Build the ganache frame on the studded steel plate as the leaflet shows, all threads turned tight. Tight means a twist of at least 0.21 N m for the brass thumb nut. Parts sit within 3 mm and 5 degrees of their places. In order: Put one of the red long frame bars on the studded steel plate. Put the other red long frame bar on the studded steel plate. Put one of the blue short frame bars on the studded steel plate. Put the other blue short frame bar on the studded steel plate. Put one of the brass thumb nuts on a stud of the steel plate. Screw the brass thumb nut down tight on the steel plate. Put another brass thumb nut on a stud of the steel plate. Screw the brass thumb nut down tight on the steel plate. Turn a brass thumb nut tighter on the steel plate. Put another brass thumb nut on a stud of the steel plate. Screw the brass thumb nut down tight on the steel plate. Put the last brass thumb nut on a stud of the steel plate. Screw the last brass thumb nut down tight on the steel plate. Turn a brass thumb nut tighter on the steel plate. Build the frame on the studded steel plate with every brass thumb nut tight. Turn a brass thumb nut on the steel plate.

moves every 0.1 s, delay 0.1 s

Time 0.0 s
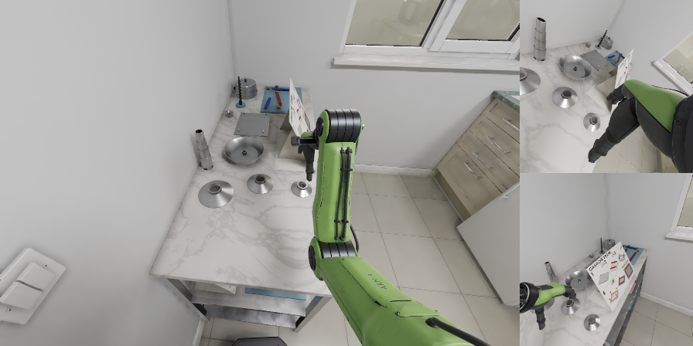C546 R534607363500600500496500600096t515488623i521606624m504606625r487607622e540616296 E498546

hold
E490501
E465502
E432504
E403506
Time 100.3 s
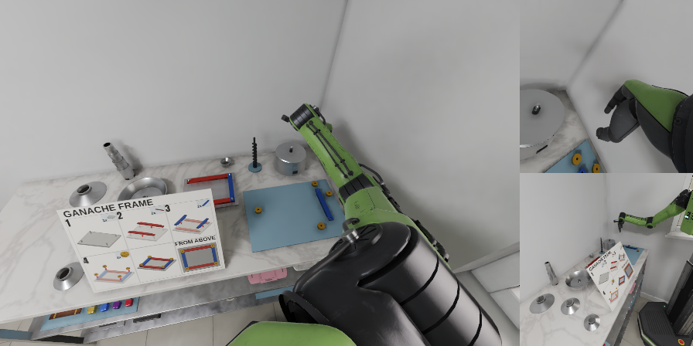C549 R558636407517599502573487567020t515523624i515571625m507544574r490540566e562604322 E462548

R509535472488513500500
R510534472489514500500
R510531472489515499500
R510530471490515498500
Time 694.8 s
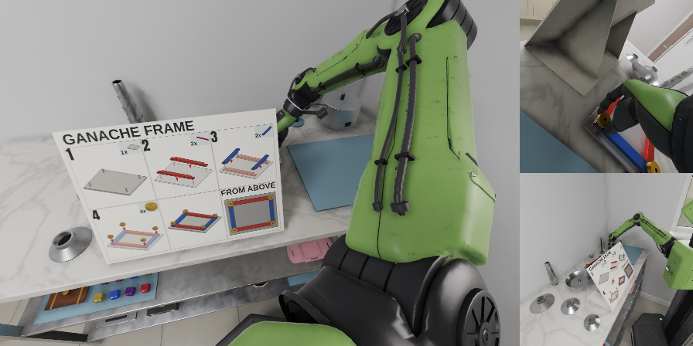C549 R511615375500600500406500466003t501534625i529559626m507544571r490542564e558524335 E462548

Rt512508497i494492496
Rt512509497i493492496
Rt512510497i493491496
Rt512511497i494490497
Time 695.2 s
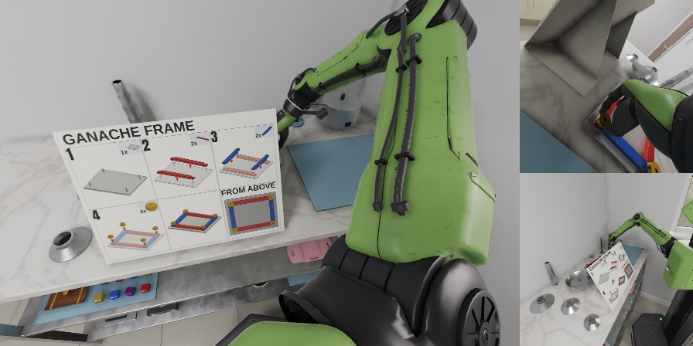C549 R511615375500600500406500466008t506530625i524563625m507544571r490542564e558524335 E462548

Ri496489497
Rt505499500i497501500
Rt502497500i498503500
Rt501495500i499505500
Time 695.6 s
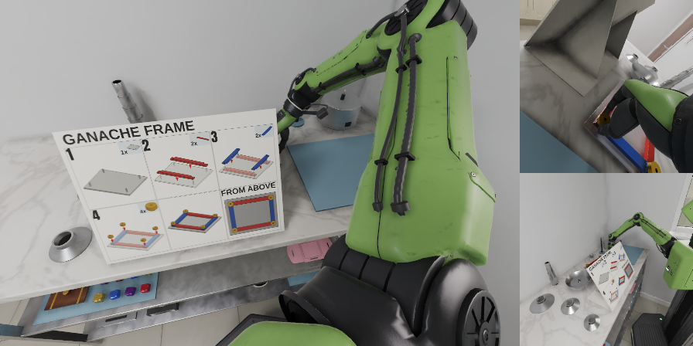C549 R511615375500600500406500466012t514528625i515566626m507544571r490542564e558524335 E462548

Rt499496500i502504500
Rt493499500i508502500
Rt486503500i513497500
Rt484507500i515493500
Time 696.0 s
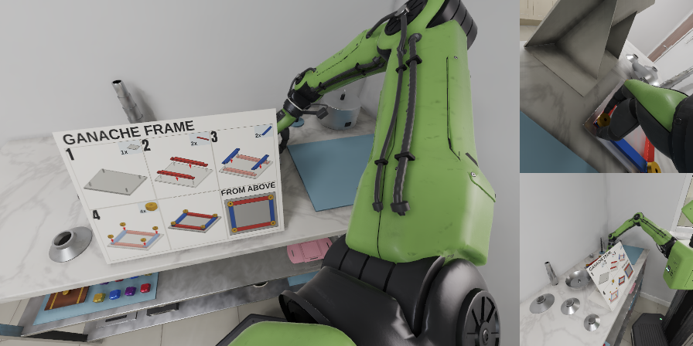C549 R511615375500600500406500466019t513523625i518570626m507544571r490542564e558524335 E462548

Rt490509499i510492499
Rt499511500i502491499
Rt507513499i495488497
Rt510513499i493487497
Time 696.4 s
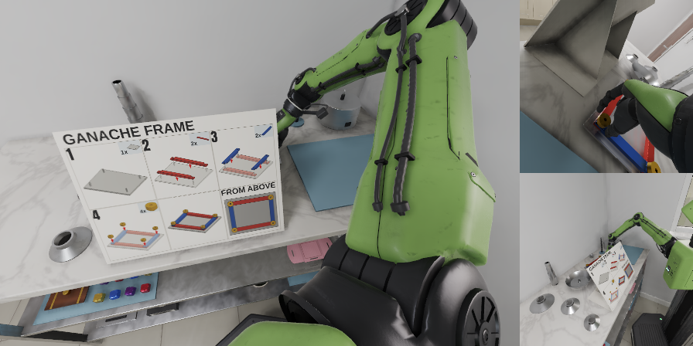C549 R511615375500600500406500466006t499532625i532562625m507544571r490542564e558524335 E462548

Rt511508500i494492498
Rt511507499
Rt512507499i494493497
Rt512508498i494492497
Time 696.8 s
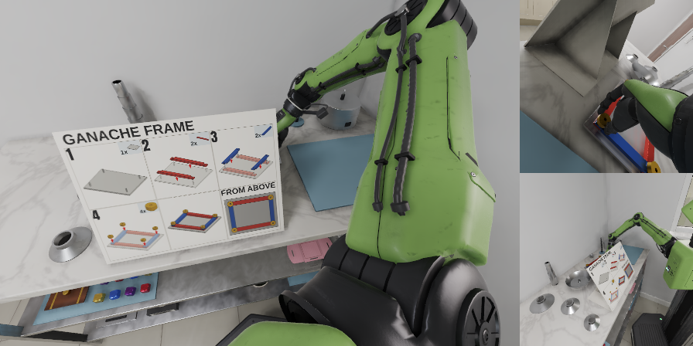C549 R511615375500600500406500466004t502533625i528560626m507544571r490542564e558524335 E462548

Rt512509497i493492496
Rt512510497i493491496
Rt512511496i494491496
Ri495490496
